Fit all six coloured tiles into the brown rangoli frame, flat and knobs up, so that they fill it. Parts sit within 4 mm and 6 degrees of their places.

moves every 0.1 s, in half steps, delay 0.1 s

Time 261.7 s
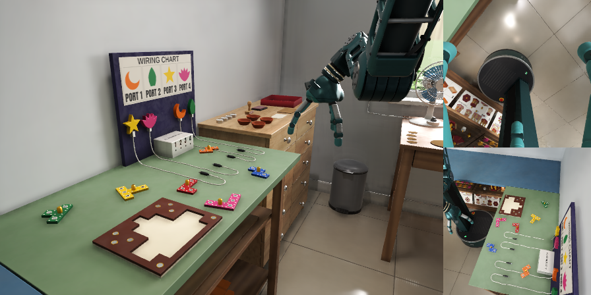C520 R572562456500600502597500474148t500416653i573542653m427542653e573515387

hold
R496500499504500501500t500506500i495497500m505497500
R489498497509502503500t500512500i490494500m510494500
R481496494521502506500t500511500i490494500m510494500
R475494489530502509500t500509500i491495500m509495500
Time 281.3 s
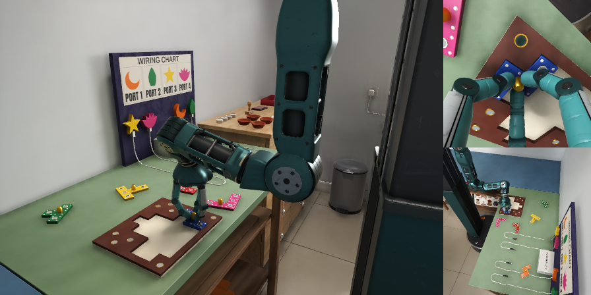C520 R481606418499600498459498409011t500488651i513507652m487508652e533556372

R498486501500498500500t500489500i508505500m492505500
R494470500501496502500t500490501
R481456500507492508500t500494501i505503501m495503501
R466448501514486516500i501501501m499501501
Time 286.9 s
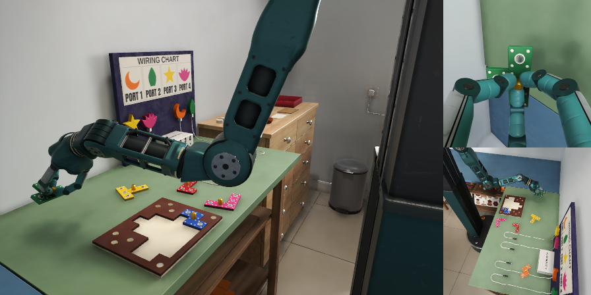C520 R398583409436576509544547423006t500490651i511506652m490506652e507553378

R542478437466528526500
R548480429461530521500i464481469m535481470
R551482426456530513500i464481469m535481470
R555484425451528506500i464481469m535481470
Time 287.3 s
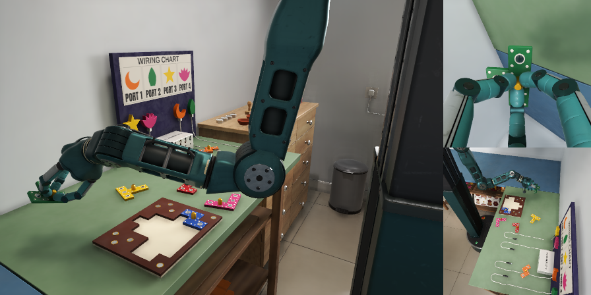C520 R408578394426567505519528406006t500490651i511506652m490506652e519556374

R557488424451526499500i464481469m535481470
R559492425451526497500i464481469m535482470
R563494424450524496500i464481469m535482470
R565496423453524497500i464481469m535482470
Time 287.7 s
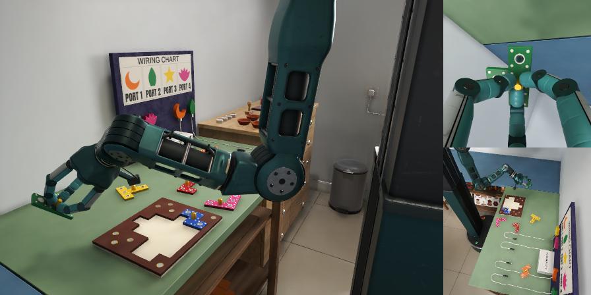C520 R421576378425566496499492400006t500490651i511506652m490506652e526556373

R562498433458522501500i464481469m535482470
R553500444464518506500i464481468m535482470
R542502456473514507500i464481468m535482470
R533502466482512508500i464481468m535482470
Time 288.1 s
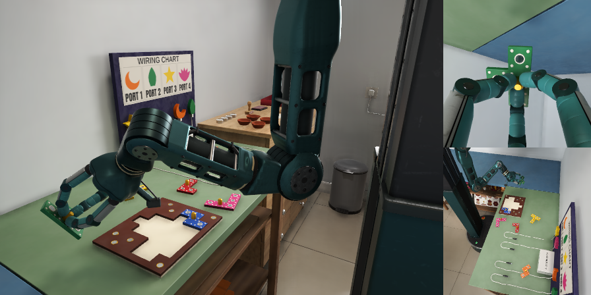C520 R433575366421561491485466407006t500490651i511506652m490506652e534556375

R522502476487508506500i464481468m535482470
R514502485491504503500i464481468m535482470
R506500494494502502500i464481468m535482470
Ri464481468m536482470
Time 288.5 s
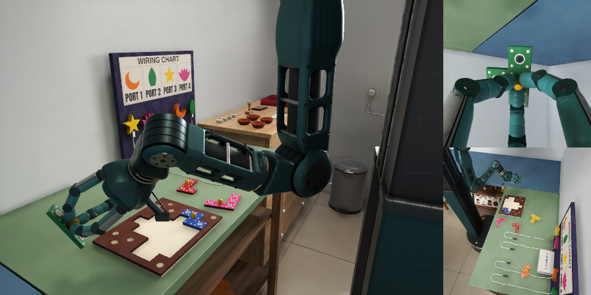C520 R436575362419557491482459410006t500490651i511506652m490506652e537556377

Ri464481468m536482470
Ri464482468m536482470
Ri464482468m536482470
Ri464482468m536483470 B500500497
Ri464482468m536483470 B500500492
Ri464482468m536483470 B500500485
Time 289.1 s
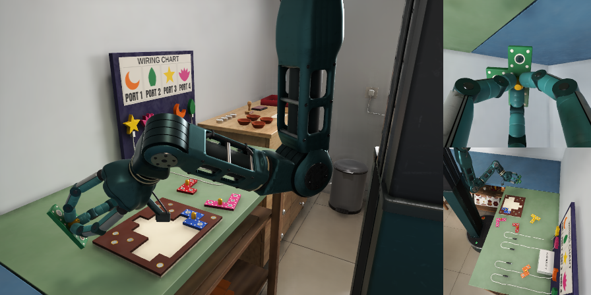C520 R436575363419557491481459411006t500490651i511506652m490506652e537556377

Ri464482468m536483470 B500500479
Ri463482468m536483470 B500500472
Ri463482468m536483470 B499500467
Ri463482468m536483470 B499500462
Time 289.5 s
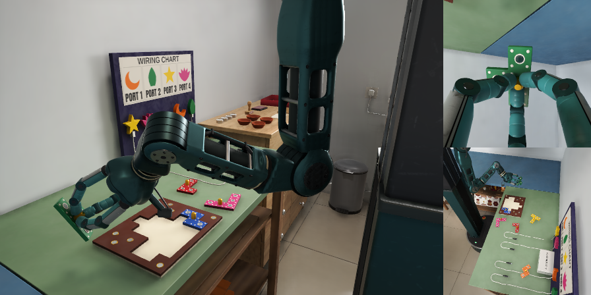C520 R436575370418557496475459412006t500490651i511506652m490506652e538556378

Ri463482468m536483470 B500500457
R501500502i463482468m536483470 B500500451
Ri463482468m536483470 B499500446
Ri463482468m536483470 B499500441
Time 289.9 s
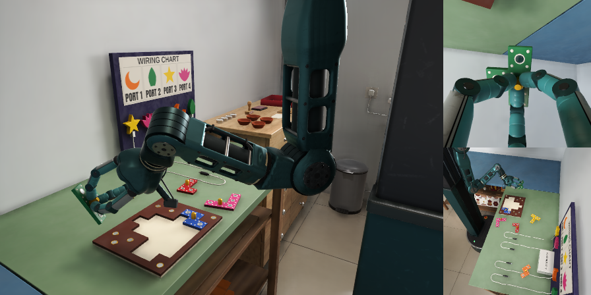C520 R438575386419557508464459416006t500490651i511506652m490506652e540556379

Ri463482468m536483470 B500500437
Ri463482468m536483470 B500500434
Ri463482468m536483470 B499500430
Ri463482468m536483470 B499500426
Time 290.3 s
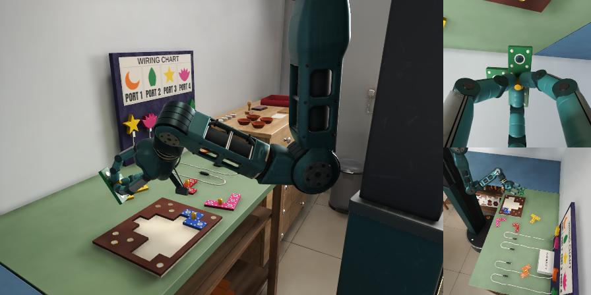C520 R444575407421557523448459425006t500490651i511506652m490506652e543556380

Ri463482468m536483470 B499500423
Ri463482468m536483470 B499500421
Ri463482468m536483470 B499500419
Ri463482468m536483470 B499500417
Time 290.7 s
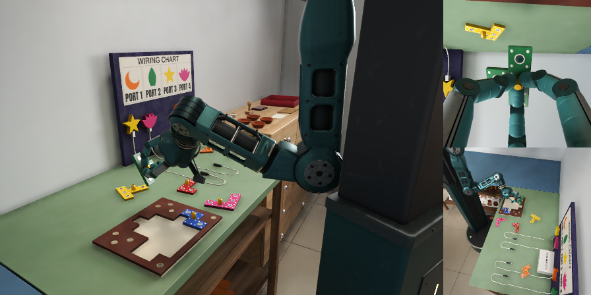C520 R457575430429557541432459439006t500490651i511506652m490506652e547556381

Ri463482468m536483470 B499500416
R502500499i463482468m536483470 B499500415
Rt500524483i463482467m536483470 B499500414
Ri463482467m536483470 B499500414
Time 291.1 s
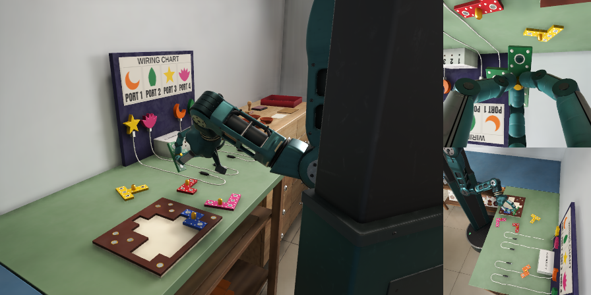C520 R477575451442558557419459458006t500490651i511506652m490506652e552556380

Ri463482467m536483470 B499500415
Ri463482468m536483470 B499500415
Ri463483468m537483470 B500500416
Rt500524484i463482468m537484470 B500500418
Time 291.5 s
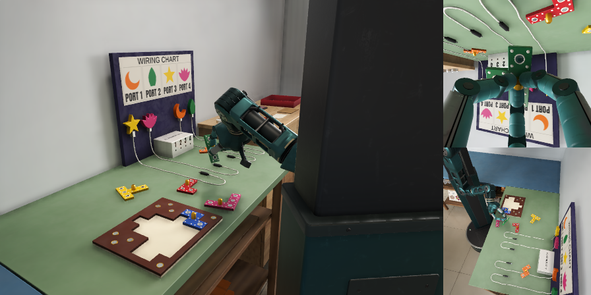C520 R501575466458557570411459480006t500490651i511506652m490506652e555556379

Ri462482467m537484470 B499500421
Ri462482467m537484470 B499500424
Ri462483468m537484470 B499500427
Ri463483468m537484470 B499500430
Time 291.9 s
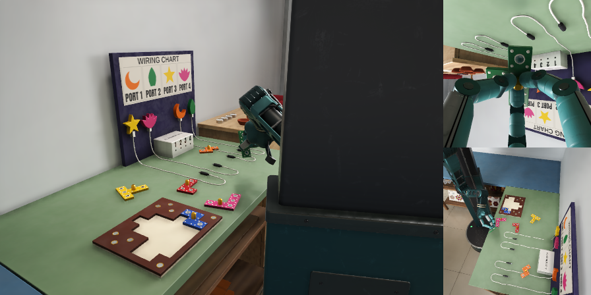C520 R526575475476557578409459502006t500490651i511506652m490506652e559556377

Ri462483467m537484469 B499500434
Ri462483467m537484470 B499500438
Ri462483467m537484469 B499500442
Ri462483467m537484469 B500500447
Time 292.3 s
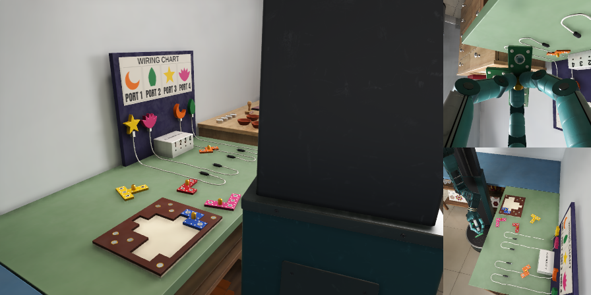C520 R548575477492557581411459520006t500490651i511506652m490506652e561556375

R498500501i462483467m537484469 B500500452
Rt500523484i462483467m537484469 B500500457
Ri462483467m537484469 B499500463
Ri462483467m537484469 B499500469
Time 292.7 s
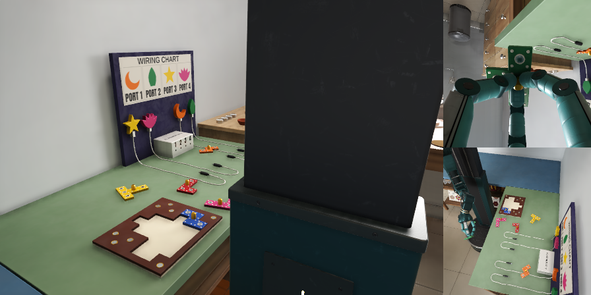C520 R564575476504557582415459532006t500490651i511506652m490506652e562556373

Ri462483467m537484469 B500500474
Ri462483467m537484469 B500500479
Ri462483467m537484469 B500500486
R498500501i462483467m537484469 B500500492
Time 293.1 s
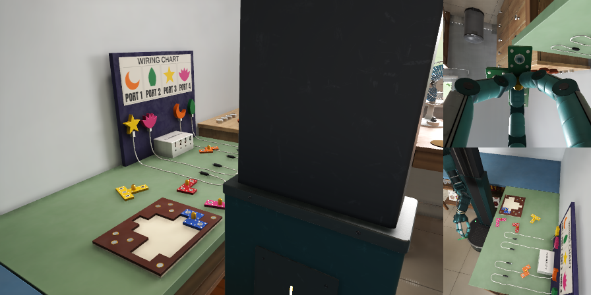C520 R572575474510557581417459539006t500490651i511506652m490506652e563556372

Ri462483467m537484469 B502500498
Rt500523485i462483467m537484469 B510500500
Ri462483467m537484469 B524500501
Ri462483467m537484469 B538500501
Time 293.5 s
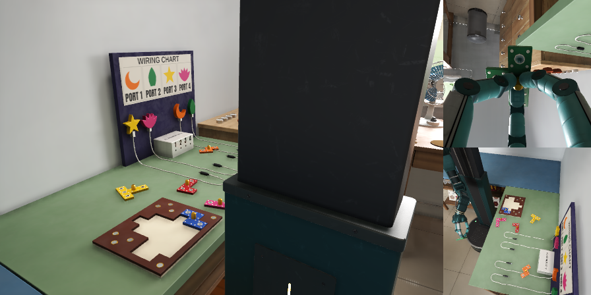C520 R574575475511557581417459539006t500490651i511506652m490506652e565556376

Ri462483467m537484469 B548500501
Ri462483467m537484469 B556500501
Ri462483467m537484469 B560500501
Ri462483467m537484469 B560500501
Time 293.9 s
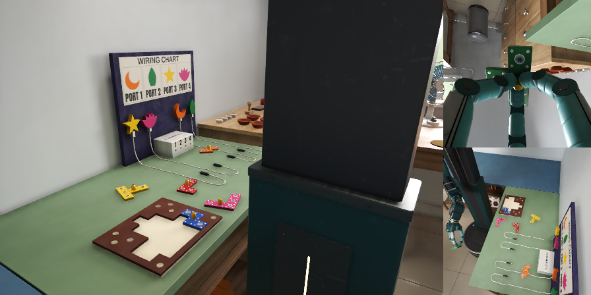C520 R588575494510557581418459539006t500490651i511506652m490506652e579556395

Ri462483467m537484469 B556500500
Ri462483467m538484469 B549500500
Ri462483467m538484469 B539500500
Ri462483467m537484469 B527500500
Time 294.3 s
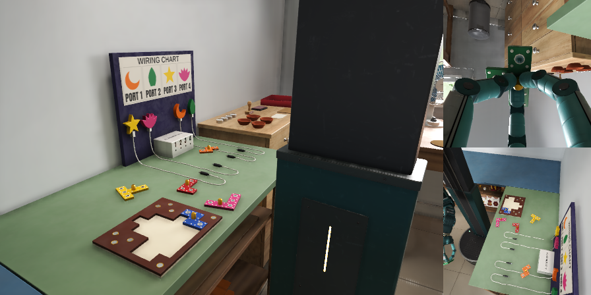C520 R602576513510558581418459539006t500490651i511506652m490506652e592556412

Ri462483467m537484469 B513500500
Ri462483467m538484469 B503500503
Ri462483467m538484469 B500500509
Ri462483467m538484469 B501500517
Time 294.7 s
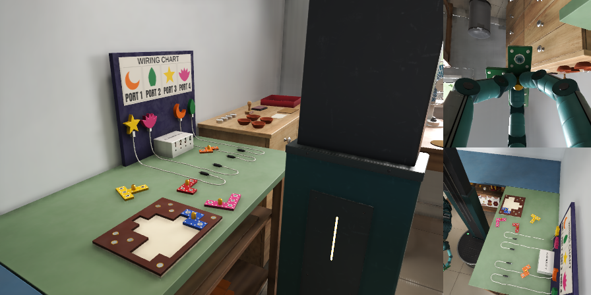C520 R604575517510558581417459539006t500490651i511506652m490506652e594556415

Ri462483467m537484469 B503500524
Ri462483467m537484469 B505500532
Rt500522485i462483467m538484469 B506500539
R498500501i462483467m538484469 B507500546
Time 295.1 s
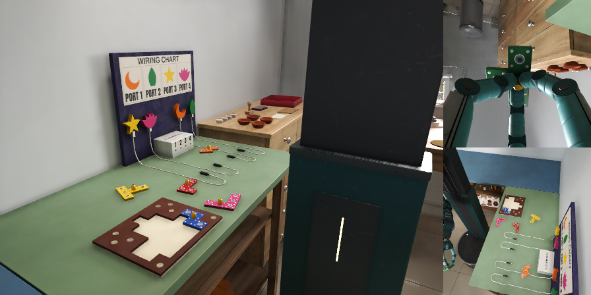C520 R596575519503557582414459532006t500490651i511506652m490506652e594556418

R497498499500498500500i462483467m538484469 B508500552
Ri462483466m538485469 B509501558
R500500500i462483466m537485469 B509501563
Ri462484466m537485469 B510501568
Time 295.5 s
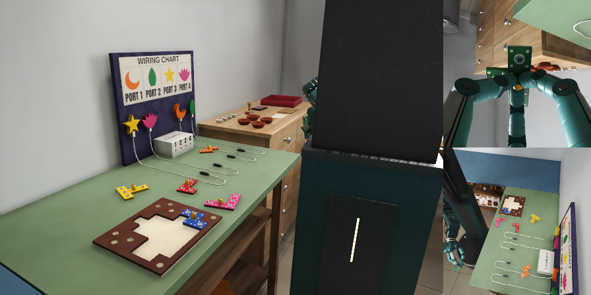C520 R579575523489557581410459517006t500490651i510506652m490506652e594556423

Ri462484467m537485469 B511501572
R498500501i462484467m537485469 B511501576
Ri462484467m537485469 B512501578
Ri462484467m538485469 B512501580
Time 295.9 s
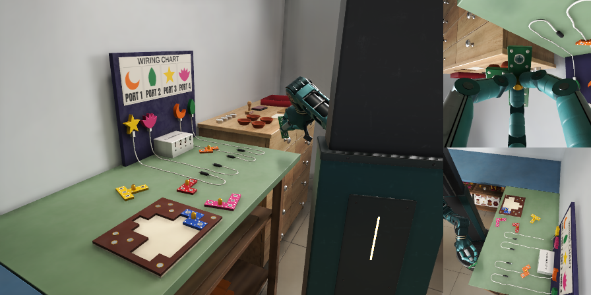C520 R555575524471558577409459496006t500490651i510506652m490506652e592556430

Ri462484467m538485469 B512501582
Ri462484467m537485469 B512501584
R499500498t500522486i462484468m537485470 B513501584
Ri462484467m538485469 B513501583
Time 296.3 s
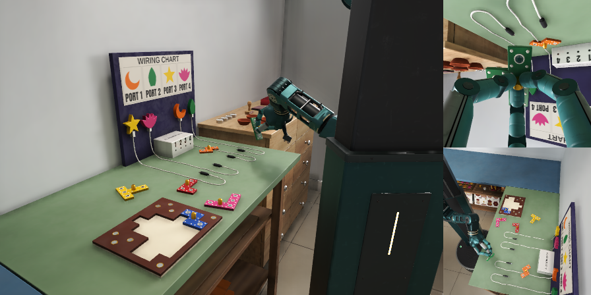C520 R529575518453558567413459474006t500490651i510506652m490506652e589556437

Ri462484467m538485469 B512501582
Ri462484467m538485469 B512501580
Ri462484467m538485469 B511501578
Ri462484467m538485469 B511501574
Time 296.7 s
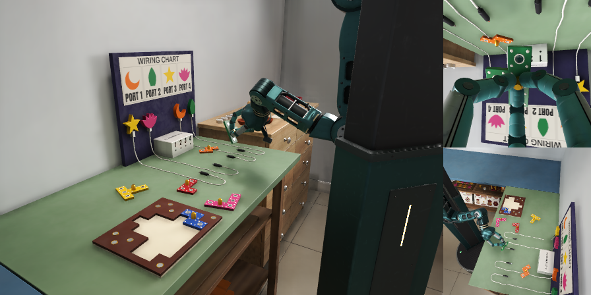C520 R506575507438558554422459453006t500490651i510506652m490506652e584556442

Ri462484467m538485469 B510501570
Ri462484467m538485469 B510501565
Ri462484467m538485469 B509501560
Ri462484467m538485469 B508501555
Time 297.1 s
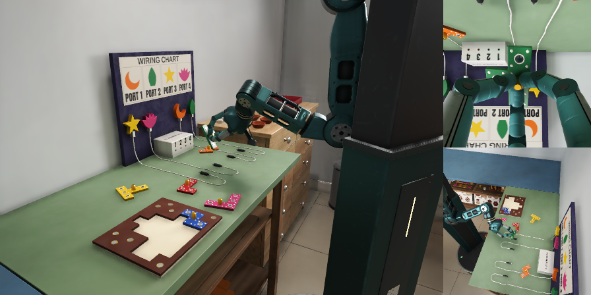C520 R489575493428558539433459438006t500490651i510506652m490506652e579556446

Ri462484467m538485469 B507501549
Ri462484467m538485469 B507501543
R501500502i462484467m538485469 B506501536
R501500502i462484467m538485469 B504501528
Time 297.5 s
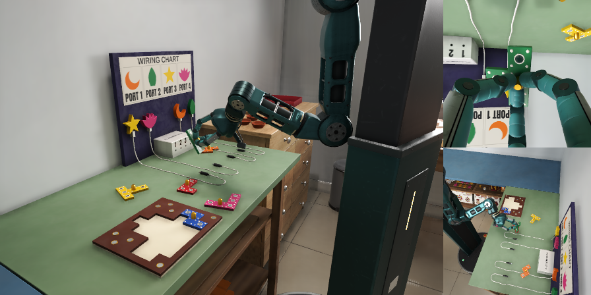C520 R479575481423558529443459429006t500490651i510506652m490506652e575556447

Ri462484467m538485469 B503501521
R502498499i462484467m538485469 B502501514
R503498501i462484467m538485469 B501501507
Ri462484467m538485469
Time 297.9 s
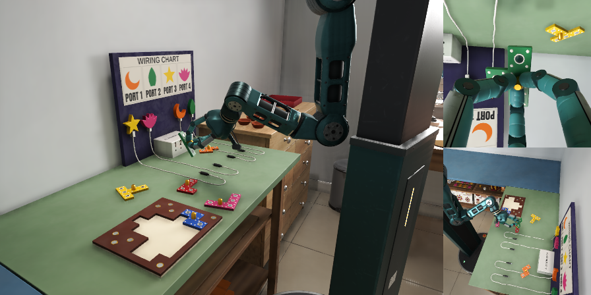C520 R475575476422558524447459426006t500490651i510506652m490506652e574556448

Ri462484467m538485469
Ri462484467m538485469
Ri462484467m538485469
Ri462484467m538485469
Ri462484467m538485469
Ri462484467m538485469
Rt500521486i462484467m538485469
Ri462484467m538485469
Ri462484467m538485469 B500500500
R496500493494502500500i462484467m538485469
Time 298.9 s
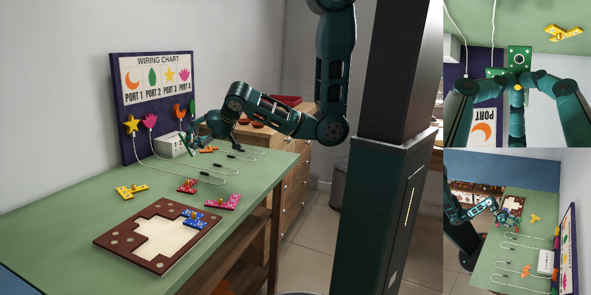C520 R476575477422558524447459426006t500490651i510506652m490506652e574556448

R490500482487506498500i462484467m538485469
R482498470478510497500i462484467m538485469
R473498458468512498500i462485467m538485469
R468500443456516502500i461485467m538485469
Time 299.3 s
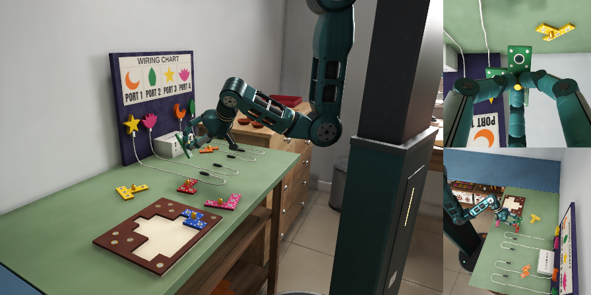C520 R472575470424562520442448437006t500490651i510506652m490506652e566556448

R467502431447518505500i461484467m538485469
R468502424442518509500i461485467m538485469
R472502423442518511500t500521487i461485467m538485469
R478504421443516513500i461485467m538485469
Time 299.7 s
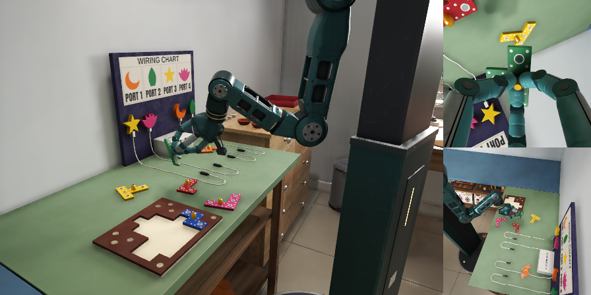C520 R465576454422562505439426472006t500490651i510506652m490506652e559556448

R479504418441516513500i461485467m538485469
R482506415441516511500i461485467m538485469
R486508414441516507500i461485467m538486469
R490510413444518497500i461485467m538486469
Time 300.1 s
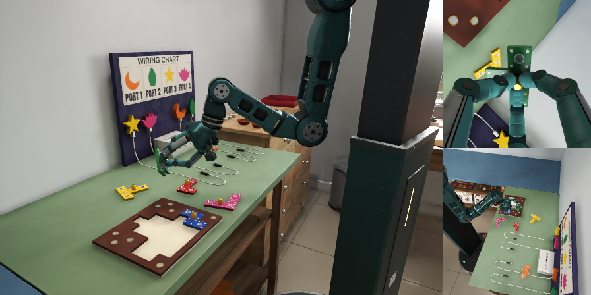C520 R461577435417554491445418514006t500490651i510506652m490506652e560556448

R492512412449520487500i461485467m538485469
R495512415454520475500i461485467m538485469
R496512419459520465500i461485467m538486469
R498512425467522458500i461485467m538486469
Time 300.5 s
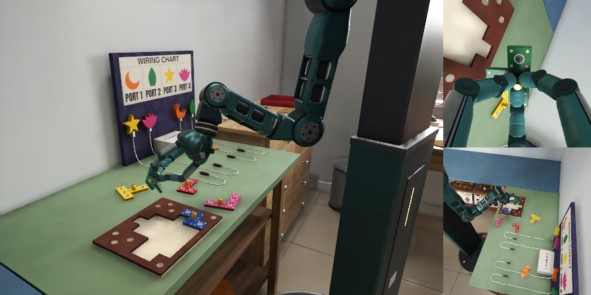C520 R459580417424563484438438549006t500490651i510506652m490506652e553555446

R501514432473522452500i461485467m538486469
R503516438479522448500i461485467m538486469
R504518444482522445500i461485467m538486469
R506520448487522441500i461485467m538486469
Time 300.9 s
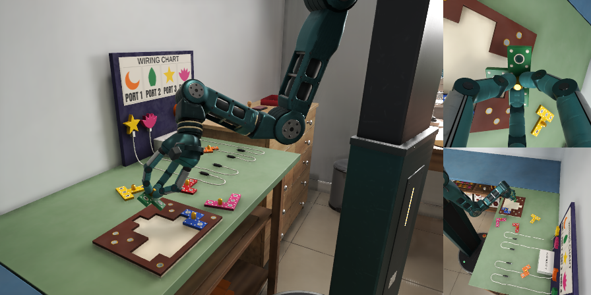C520 R461584403450585483432474568006t500490651i510506652m490506652e538551441

R503522453491522440500i461485467m538486469
R503526457493522441500i461485467m538486469
R504530463496520444500i461485467m538486469
R504532469499516452500i461485467m538486469
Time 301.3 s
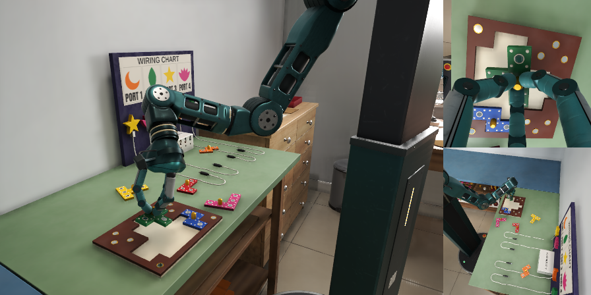C520 R462590393488598483440506580006t500490651i510506652m490506652e522543435

R504532475500514462500i461485467m538486469
R505534484500510475500i461485467m538486469
R504536488499508485500i461485467m538486469
R502532493497504492500i461485467m538486469
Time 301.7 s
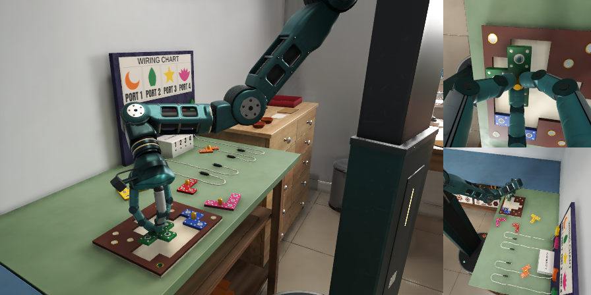C520 R464598389508598483449519584006t500490651i510506652m490506652e513536432

R501524497499502496500i461485467m538486469
R500514500i461485467m538486469
Ri461485467m538486469
Ri461485467m538486469
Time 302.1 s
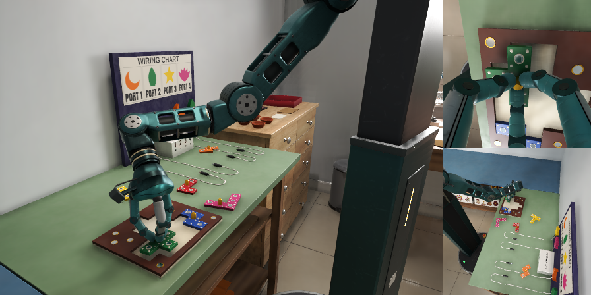C520 R464601388510598483450520585006t500490651i510506652m490506652e512535432

Ri461485467m538486469
Ri461485467m538486469
R501502497506502506500i461485466m538486469
R503504495512502511500i461485466m538486469
R503506497511502509500i461485467m538486469
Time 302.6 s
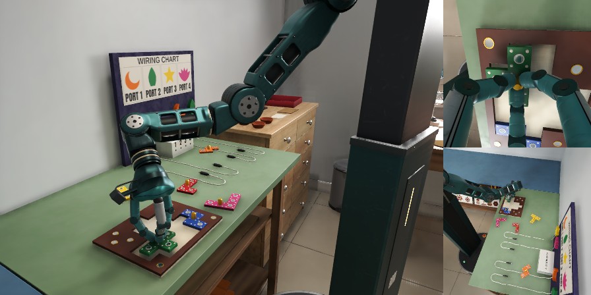C520 R464602388506599487450514586006t500490651i510506652m490506652e514537431

R502508499i461485467m538486469
R500510500i461485467m539486469
R500512500i461485466m539486469
R500512500i461485466m538486469
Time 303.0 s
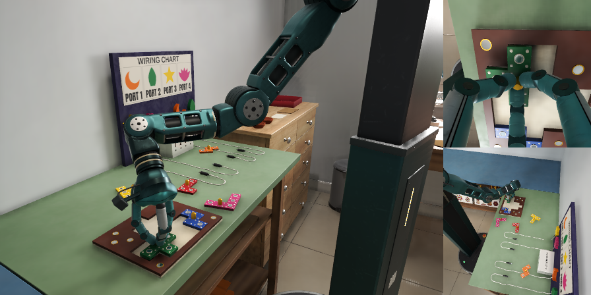C520 R464604388504599489451511586006t500490651i510506652m490506652e515537431

R500510500i461485466m538486469
R500508500i461485466m538486469
Ri461485467m538486469
Ri461485467m538487471
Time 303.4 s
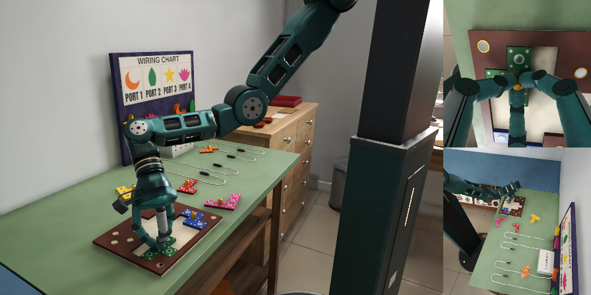C520 R464605388504599489451512586006t500490651i510506652m490506652e514537430

Ri461485467m538487470
Ri461485467m538487470
Rt500513493i475489483m526491484
R500502500t500502499i495498498m505498498
R500500500t500499500i501500500m499500500
Rt500499500
Rt500498499i501501499m499501499
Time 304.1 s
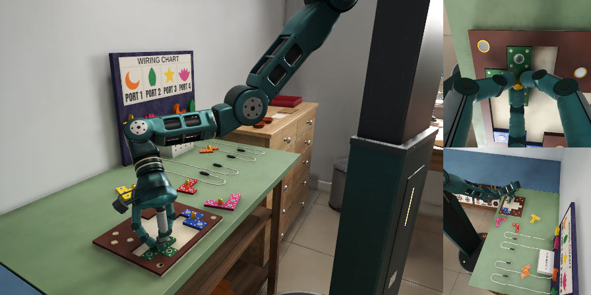C520 R464605388504599489451512586010t500488651i512507653m488507652e514537430

R500500500t500498499i501501499m499501499
R501492502500498500500t500492500i507504500m493504500
R499478504500496500500t500491501i508505500m491505500
R499468511497492505500i506504501m493504501
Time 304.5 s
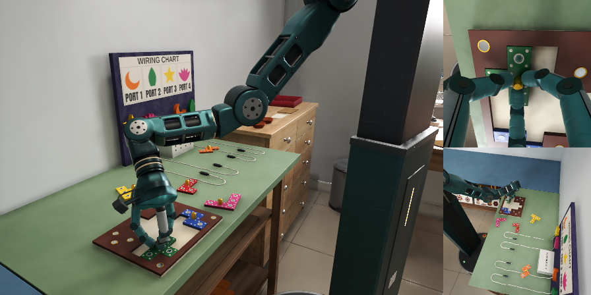C520 R464604388504599489450511586019t500482651i516509652m485509652e515537431

R500464519494482515500t500497501
R502466531494472525500t500499501m500500501
R501470542492464539500
R503476547490460546500
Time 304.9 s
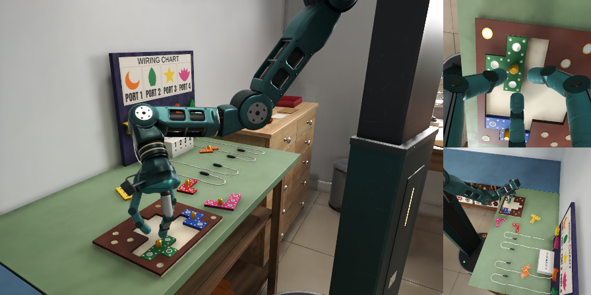C520 R464596393491598485436506576030t500477652i520512653m480512653e522543435

R504482549493458549500
R502488550499460549500
R503492552504462549500
R503494552506462549500
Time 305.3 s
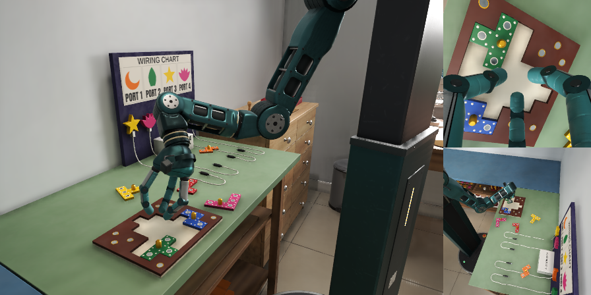C520 R464592404463589474418481553030t500477652i520512653m480511653e536551442

R503496552511462547500
R503498552516464547500
R503500554520466546500
R504502558525466544500
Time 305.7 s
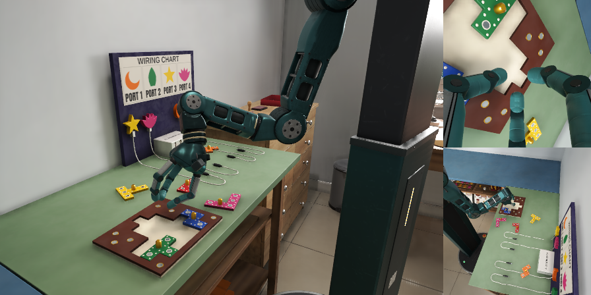C520 R464591415441574468419447527030t500477652i520512653m480511653e549555446

R503502560531466542500
R504502564537466534500
R505502566546464523500
R504502568550464511500
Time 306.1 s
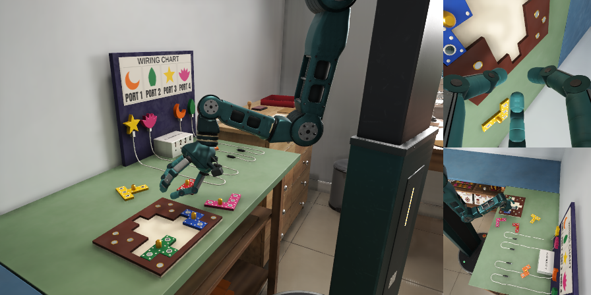C520 R465591429430564468435425491030t500477652i520512653m480511653e558556448

R503504566552464497500
R504504562553464489500
R503506560551462481500
R504506558547462476500
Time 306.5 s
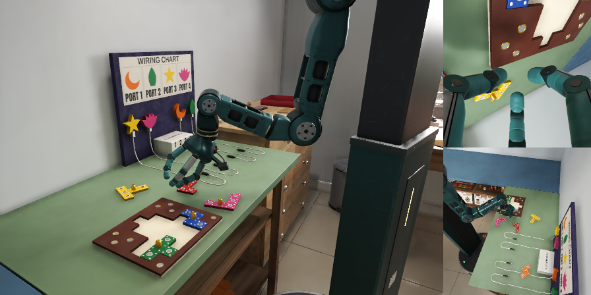C520 R466593444441577476442439446030t500477652i520512653m480511653e553555448

R504506556543460471500
R505508553538460468500
R505508553535460465500
R504508549530460463500
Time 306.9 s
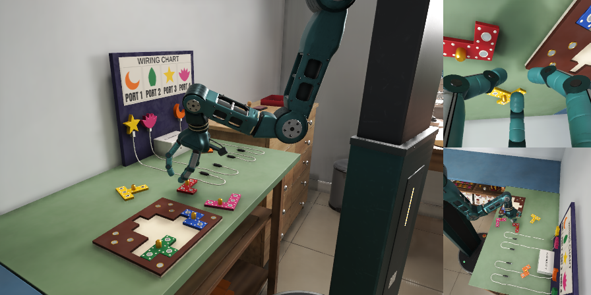C520 R468595456465593487454471416030t500477652i520512653m480511653e543553448

R504510543524462465500
R504510539519466468500
R504510532513472475500
R504510526508478480500
